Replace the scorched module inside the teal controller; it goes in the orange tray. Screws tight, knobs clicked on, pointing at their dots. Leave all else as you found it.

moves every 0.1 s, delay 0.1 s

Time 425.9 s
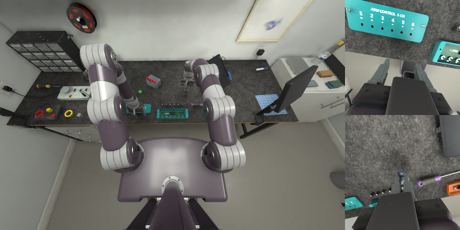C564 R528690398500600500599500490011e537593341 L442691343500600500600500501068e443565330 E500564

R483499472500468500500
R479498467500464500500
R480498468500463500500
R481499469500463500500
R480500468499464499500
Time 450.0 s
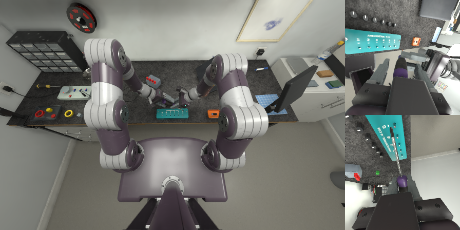C564 R500670349430572500501500400027e544565320 L497662349571571501571429501071e454557323 E500564

hold
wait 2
L499499500501500500472
L498500500501500499460
L499500500500500499460
L501499499500500500469
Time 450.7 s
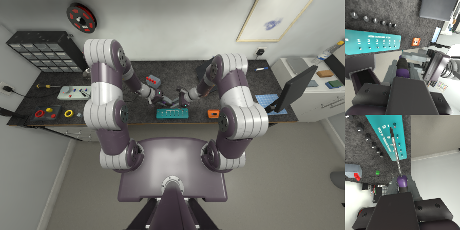C564 R500670349430572501500501400027e544565320 L496662349571570501570429501030e454557323 E500564

R500499498499499500500
L501499499501501500500
R499500499
L500499499
hold
hold
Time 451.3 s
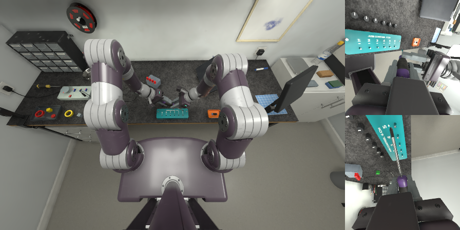C564 R500670349430571500500501400027e544565320 L496662349571571501571429501030e454557323 E500564

R500500498500499500523
hold
R500499499
hold
R501498499
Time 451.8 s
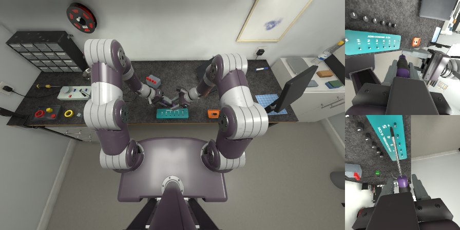C564 R500670349430571500501501400050e544565321 L496662349571570501570429500030e454557323 E500564

R510489499
R522480498
R536479494
R545483490500499500496
R547490489505494500500
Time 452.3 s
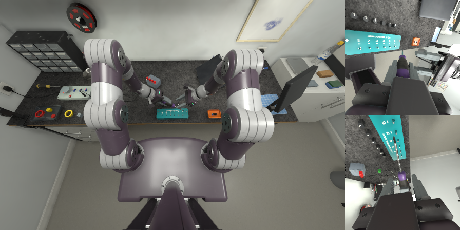C564 R514662347430571500501501400046e553558316 L496662349571570501570429500030e454557323 E500564

R542499490510489501492
R528509494516483502500
R514517498520479502493 L499497499499499500500
R505522500521479502500 L496483501497496504500
R501523501522479502492 L491471502493492509500
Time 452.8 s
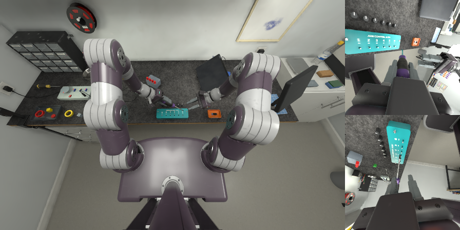C564 R527668345427568499531532411031e563565317 L496659349569572502572431504030e454554320 E500564

R501523500523479502500 L484480504487485517500
R501523501523480502493 L477496507483477524500
R500523502523480503500 L474503509484472527500
R500523502523481503493e506523515 L473505510487470527500e508496496
R500523501523481502500e508520518 L473505510491469527500e514500499
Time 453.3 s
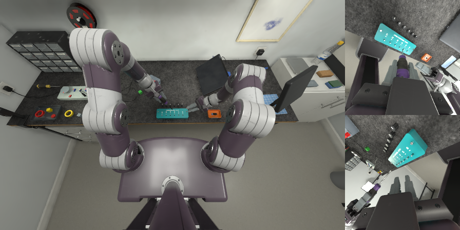C564 R527681347423563498556567451008e566579324 L483656353532595500581472552030e459545313 E500564

R500523501523482502492e507521518 L474505510494470527500e515503502
R500525500523482502500e508525517 L481505508497477520500e513506506
R500529501522483502500e508529518 L488507505500485513500e509507507
R500531501515488502500e506532514 L494505501501493507500e505505505
R500532500508495501500 L497501499500498502500e502502502
